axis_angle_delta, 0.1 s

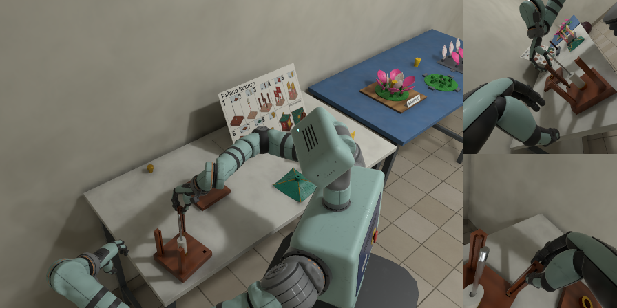R 507 27 160, 4 24 -97, 98 -20 -1, 12, tips 13 28 105, 19 52 105, 4 52 104. L 544 283 179, 2 -34 -94, -6 94 -34, 40, tips 13 -13 104, 18 -65 105, 4 -66 105. Base. Camera -27 749 1167, 34 -68 -66, -89 -46 2

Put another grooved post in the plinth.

right position: 0.0 0.0 -0.7; rotation: -0.11 0.11 -0.99 0.5; gripper: 0.0; thumb: 0.0 0.8 -0.2; index: 0.0 -0.4 -0.1; middle: 0.0 -0.4 -0.1
left position: 0.0 0.0 0.0; gripper: 4.0; thumb: 0.0 0.0 0.0; index: 0.0 0.0 -0.1; middle: 0.0 0.0 0.0
base: 0.0 0.0 0.0
